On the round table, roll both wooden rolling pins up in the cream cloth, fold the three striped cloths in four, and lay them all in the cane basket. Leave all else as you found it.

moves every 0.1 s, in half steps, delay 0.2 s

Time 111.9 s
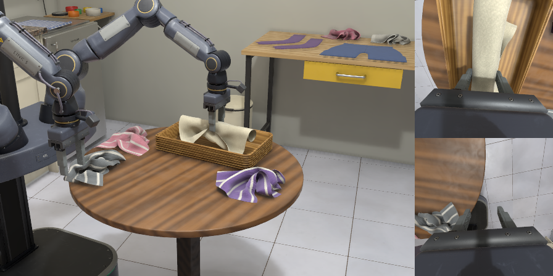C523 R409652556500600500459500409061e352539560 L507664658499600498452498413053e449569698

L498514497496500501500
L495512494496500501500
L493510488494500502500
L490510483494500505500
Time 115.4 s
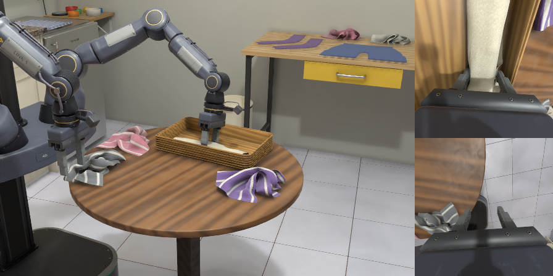C523 R409652556500600500459500409061e352539560 L500678643487597477453474416061e455581699

L500496503
L501490504502500499503e499500506
L501480504
L502472506502500499500
L502466506502500499500
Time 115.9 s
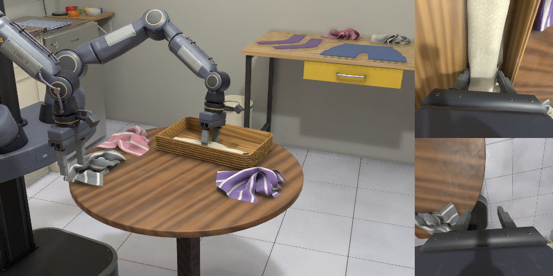C523 R409652556500600500459500409061e352539560 L500677644488597478453475416062e455581699

L503460508503500498500
L503458510
L503460510503500498500
L503462510
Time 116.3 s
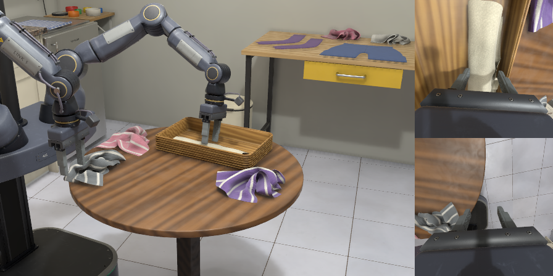C523 R409652556500600500459500409061e352539560 L501670645489597479453477415064e453577700

L502466506503500498500
L502474506
L501478504
hold
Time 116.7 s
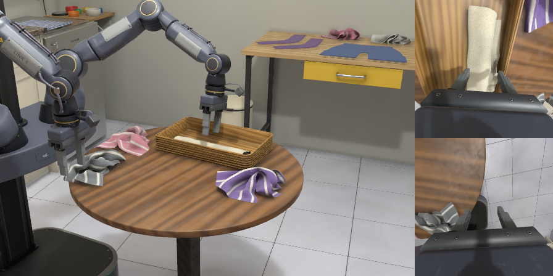C523 R409652556500600500459500409061e352539560 L502663647490598481452479415064e451573700

L498494501
hold
hold
L496494485503496498500
L495490466505492496500
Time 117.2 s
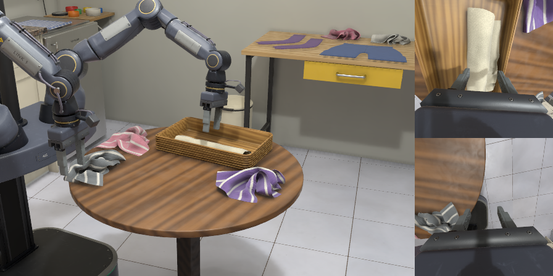C523 R409652556500600500459500409061e352539560 L502661648490598481452479415064e450571701

L493486450507490492500
L494486445508488491500
L492484439508486491500
L491484434508486491497
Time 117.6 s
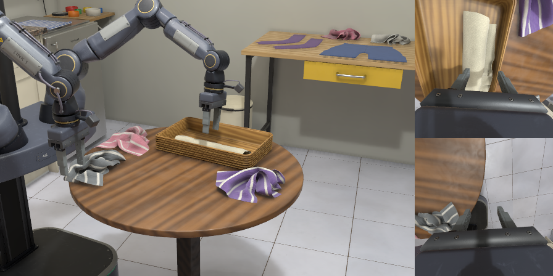C523 R409652556500600500459500409061e352539560 L502659642493598484456483412064e450570696

L492488436508486491500
L494490439507486492497
L495496444505488494500e504508455
L496498445504488495500
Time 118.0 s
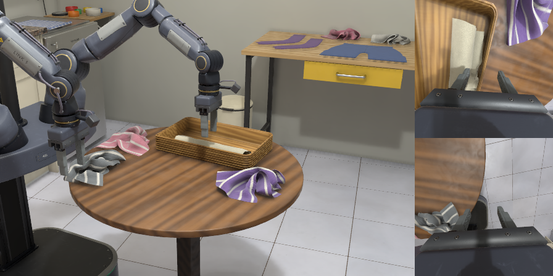C523 R409652556500600500459500409061e352539560 L501657629501599490464491407064e449567685

L494502442505488496500
L496502445505488496500
L496506445504488495500
L498506447502488496500
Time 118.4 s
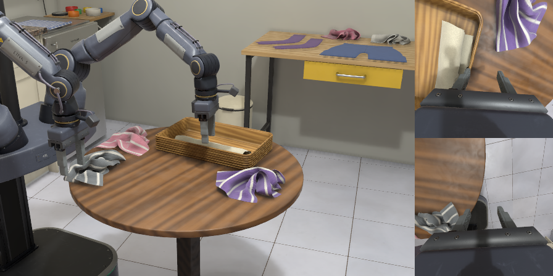C523 R409652556500600500459500409061e352539560 L500656617505600494473496404061e449568675

L496504451503490498500
L497504460503492498500
L498504467500492497500
L499502476500494497500
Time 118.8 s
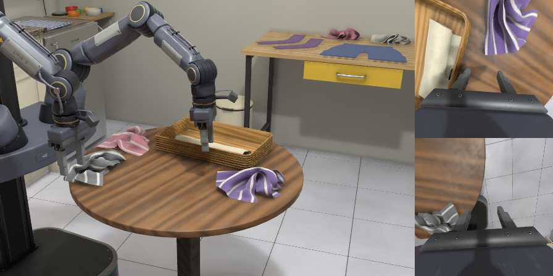C523 R409652556500600500459500409061e352539560 L499658606507600497480499402061e449571665

L498500487
hold
hold
L500498503
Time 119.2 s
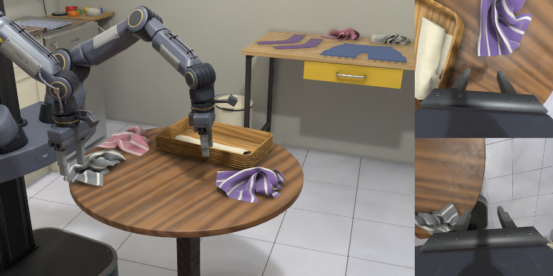C523 R409652556500600500459500409061e351539560 L499659600509600498484500401061e449574659

L499498506500500500505
L500498520501504502500
L502498539500508503509
L503496558500514503500
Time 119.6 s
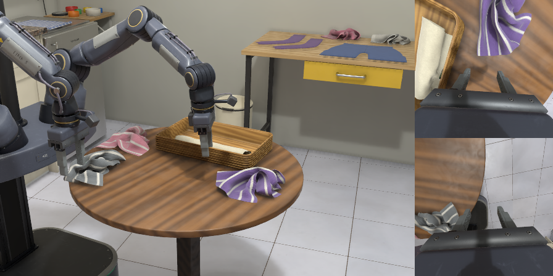C523 R409652556500600500459500409061e351539560 L499659601509600499484500401061e449573659

L503494570501516504513
L502494579501518504500
L502496583501518504505
L502496583502518506500e502492563
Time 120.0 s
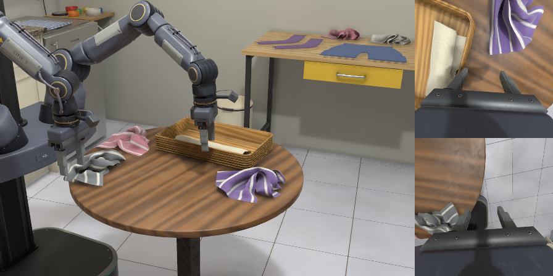C523 R409652556500600500459500409061e351539560 L500658613506600498475500403074e449570668

L503496580502518506504
L502496573502516503500
L502498563501514502500
L502500553501512502500
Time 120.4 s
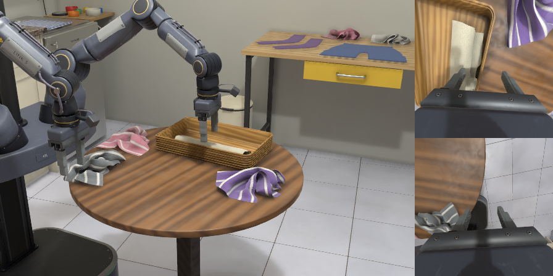C523 R409652556500600500459500409061e351539560 L501658629503600499462500407083e449568680

L502504546502510503500
L502508539501508502500
L502512539501508502500
L502514536501506502500
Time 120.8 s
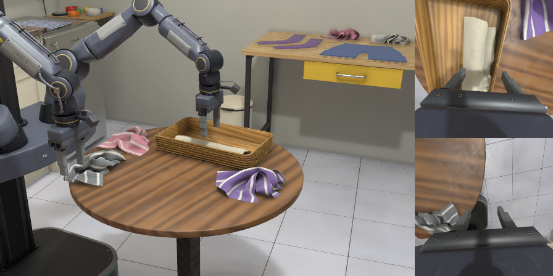C523 R409652556500600500459500409061e352539560 L502658640501600499455500411083e448566688

L502516529501506502500
L500518520
L499520516500502500500
L499520508
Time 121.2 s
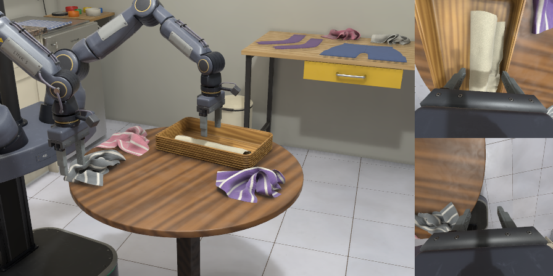C523 R409652556500600500459500409061e352539560 L502662646500600500451500413083e449567691

L500520503
L499522498
L497526500
L498528501
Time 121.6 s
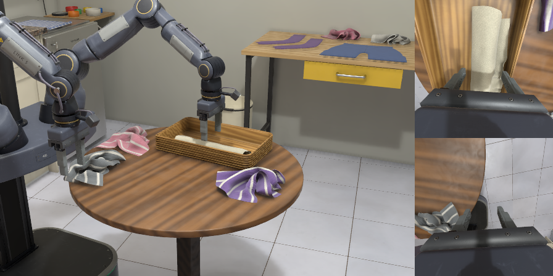C523 R409652556500600500459500409061e352539560 L503666648500600500450500413083e450569692

L498528501
L498528501
L498526501
L497524500
